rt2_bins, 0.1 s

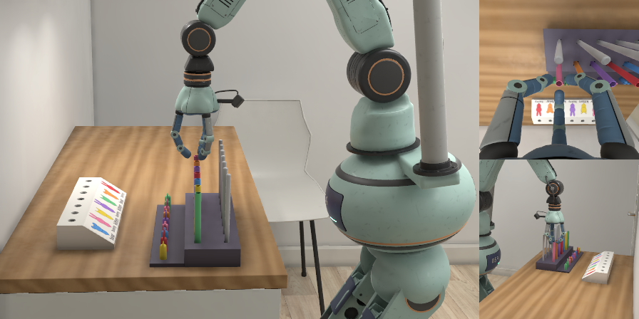R 377 11 144, 0 0 -100, 51 86 0, 24, tips 0 -20 147, 18 10 147, -17 10 147. Base. Camera 429 1638 558, -9 -96 -26, -100 9 2

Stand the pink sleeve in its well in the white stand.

0 128 128 124 128 128 128 229 128 130 128 127 127 128 130 127 128 128 128 128
